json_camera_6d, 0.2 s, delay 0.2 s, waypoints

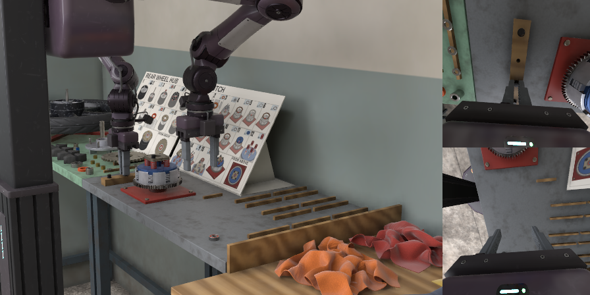R -51 40 1609, 0 98 21, 84 -12 53, 66. L -286 68 1934, 1 98 21, 55 17 -82, 9. Base. Camera 508, 0 -98 -21
{"right": {"position": [-0.051, 0.040, 1.609], "rotation": [-0.548, -0.178, 0.817, 0.837, -0.120, 0.534], "gripper": 0.066}, "left": {"position": [-0.286, 0.068, 1.934], "rotation": [0.837, -0.122, 0.534, 0.548, 0.172, -0.819], "gripper": 0.009}, "base": [0.000, 0.000, 0.000]}

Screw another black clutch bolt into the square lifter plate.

{"right": {"position": [-0.050, 0.040, 1.609], "rotation": [-0.552, -0.168, 0.817, 0.834, -0.116, 0.540], "gripper": 0.066}, "left": {"position": [-0.285, 0.059, 1.932], "rotation": [0.843, -0.118, 0.526, 0.539, 0.181, -0.823], "gripper": 0.000}, "base": [0.000, 0.000, 0.000]}
